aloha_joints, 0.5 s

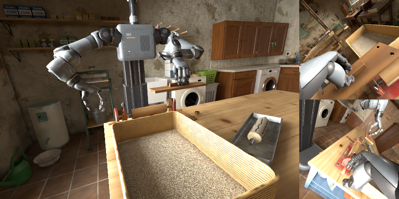R joints 11 68 -20 99 105 -75 -79, 465 -343 963, 1 1 -100, -2 100 1, 33, tips 17 22 123, 26 71 125, 6 71 124, -15 72 121. L joints 33 54 -57 128 21 -78 72, 509 100 1039, 1 -2 -100, -100 6 -1, 10, tips 17 -33 123, 25 -59 125, 6 -59 124, -13 -57 121. Torso joints 797. Base. Camera 1149 -296 1163, -91 31 -28, 34 94 -6
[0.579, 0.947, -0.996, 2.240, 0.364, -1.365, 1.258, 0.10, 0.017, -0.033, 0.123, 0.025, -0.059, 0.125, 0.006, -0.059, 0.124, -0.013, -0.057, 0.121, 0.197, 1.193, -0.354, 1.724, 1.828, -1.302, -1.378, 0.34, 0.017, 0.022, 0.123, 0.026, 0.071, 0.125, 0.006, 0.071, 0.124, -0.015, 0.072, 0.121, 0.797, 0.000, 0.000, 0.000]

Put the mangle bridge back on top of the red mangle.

[0.749, 0.579, -1.160, 2.092, 0.268, -1.573, 1.379, 0.00, 0.022, -0.070, 0.105, 0.023, -0.035, 0.114, 0.006, -0.049, 0.120, -0.013, -0.051, 0.119, 0.196, 1.193, -0.354, 1.724, 1.829, -1.302, -1.379, 0.34, 0.017, 0.022, 0.124, 0.025, 0.071, 0.125, 0.006, 0.071, 0.124, -0.015, 0.072, 0.121, 0.798, 0.000, 0.000, 0.000]
